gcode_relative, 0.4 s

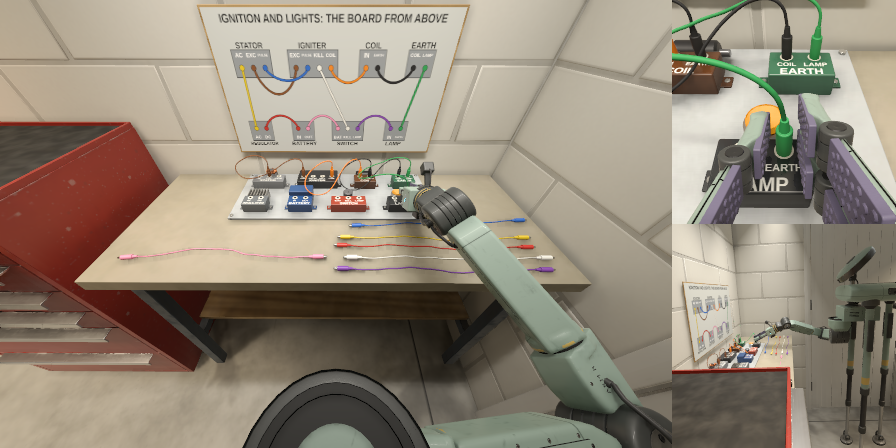R 779 -208 68, 90 -1 -44, -1 -100 0, 19. Base. Head 0 43. Camera 239 0 441, 73 0 -68, 0 -100 0

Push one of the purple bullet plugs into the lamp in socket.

G91 G1 X-18.8 Y0.8 Z14.7 A0.3 B0.2 C-0.2 S19.9
